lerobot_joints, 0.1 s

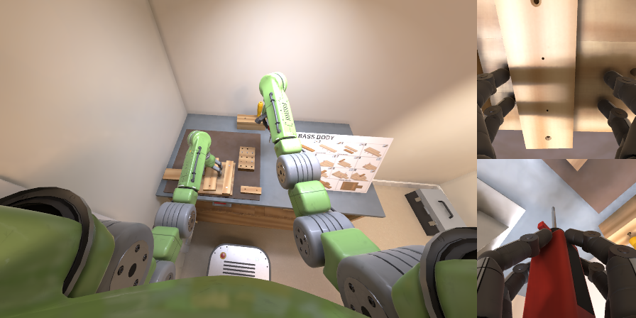R joints -14 32 46 31 31 -125 12, 680 -104 230, 20 -17 -96, 74 68 4, 11, tips 20 -11 144, 18 16 145, -18 26 146, -18 -22 145. L joints 1 -14 64 46 40 -118 -50, 503 202 44, 0 -1 -100, -2 100 -1, 100, tips 19 58 146, 18 -58 146, -18 -57 147, -18 58 147. Torso joints 809. Base. Camera 105 7 793, 55 5 -84, 10 -100 0
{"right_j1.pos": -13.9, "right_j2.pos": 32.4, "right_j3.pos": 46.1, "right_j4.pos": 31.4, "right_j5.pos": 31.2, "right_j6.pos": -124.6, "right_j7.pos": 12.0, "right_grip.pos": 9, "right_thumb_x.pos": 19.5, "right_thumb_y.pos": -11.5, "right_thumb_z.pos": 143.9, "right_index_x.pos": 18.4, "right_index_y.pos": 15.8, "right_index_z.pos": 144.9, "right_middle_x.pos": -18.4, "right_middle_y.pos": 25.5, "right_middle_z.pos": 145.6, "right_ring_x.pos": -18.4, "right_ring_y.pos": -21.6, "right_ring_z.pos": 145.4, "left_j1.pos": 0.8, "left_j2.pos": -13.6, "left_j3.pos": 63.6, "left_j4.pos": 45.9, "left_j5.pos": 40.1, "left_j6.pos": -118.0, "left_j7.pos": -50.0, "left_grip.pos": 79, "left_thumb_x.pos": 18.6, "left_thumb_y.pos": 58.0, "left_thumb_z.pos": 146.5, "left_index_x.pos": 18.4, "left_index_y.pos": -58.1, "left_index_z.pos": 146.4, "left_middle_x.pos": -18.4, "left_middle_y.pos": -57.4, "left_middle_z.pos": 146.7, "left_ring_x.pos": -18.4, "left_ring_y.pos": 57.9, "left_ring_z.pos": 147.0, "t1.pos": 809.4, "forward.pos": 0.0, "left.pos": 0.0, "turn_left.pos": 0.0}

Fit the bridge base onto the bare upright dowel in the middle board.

{"right_j1.pos": -13.9, "right_j2.pos": 32.3, "right_j3.pos": 46.2, "right_j4.pos": 31.4, "right_j5.pos": 31.3, "right_j6.pos": -124.8, "right_j7.pos": 12.1, "right_grip.pos": 0, "right_thumb_x.pos": 15.8, "right_thumb_y.pos": 12.8, "right_thumb_z.pos": 128.9, "right_index_x.pos": 23.4, "right_index_y.pos": -24.3, "right_index_z.pos": 118.9, "right_middle_x.pos": -12.4, "right_middle_y.pos": -18.5, "right_middle_z.pos": 121.6, "right_ring_x.pos": -13.4, "right_ring_y.pos": 22.4, "right_ring_z.pos": 118.4, "left_j1.pos": 0.7, "left_j2.pos": -13.6, "left_j3.pos": 63.8, "left_j4.pos": 45.8, "left_j5.pos": 40.2, "left_j6.pos": -118.1, "left_j7.pos": -49.9, "left_grip.pos": 79, "left_thumb_x.pos": 18.5, "left_thumb_y.pos": 58.3, "left_thumb_z.pos": 146.2, "left_index_x.pos": 18.4, "left_index_y.pos": -57.1, "left_index_z.pos": 146.4, "left_middle_x.pos": -18.4, "left_middle_y.pos": -57.2, "left_middle_z.pos": 146.6, "left_ring_x.pos": -18.4, "left_ring_y.pos": 57.5, "left_ring_z.pos": 146.6, "t1.pos": 809.5, "forward.pos": 0.1, "left.pos": 0.0, "turn_left.pos": 0.0}
